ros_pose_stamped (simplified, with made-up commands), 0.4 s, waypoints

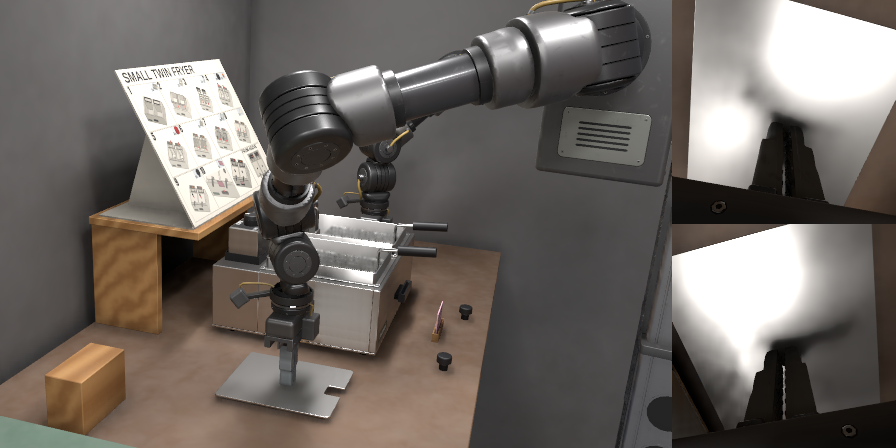R 548 -297 803, 0 0 -100, 14 -99 0, 5. L 459 307 802, 0 0 -100, 15 -99 0, 5. Base. Camera 0 1235 1378, 37 -88 -29, -91 -40 6
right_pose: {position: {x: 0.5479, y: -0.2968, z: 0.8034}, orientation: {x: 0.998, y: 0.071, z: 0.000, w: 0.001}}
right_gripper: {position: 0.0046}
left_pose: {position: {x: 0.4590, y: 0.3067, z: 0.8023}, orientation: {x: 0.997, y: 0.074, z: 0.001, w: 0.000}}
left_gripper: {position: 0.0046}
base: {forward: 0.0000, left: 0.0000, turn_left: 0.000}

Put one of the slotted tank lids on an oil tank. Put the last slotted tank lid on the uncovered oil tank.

right_pose: {position: {x: 0.5456, y: -0.2917, z: 0.9252}, orientation: {x: 0.997, y: 0.071, z: 0.001, w: 0.001}}
right_gripper: {position: 0.0004}
left_pose: {position: {x: 0.4625, y: 0.2675, z: 0.9196}, orientation: {x: 0.997, y: 0.074, z: 0.001, w: 0.000}}
left_gripper: {position: 0.0004}
base: {forward: 0.0001, left: 0.0000, turn_left: 0.000}
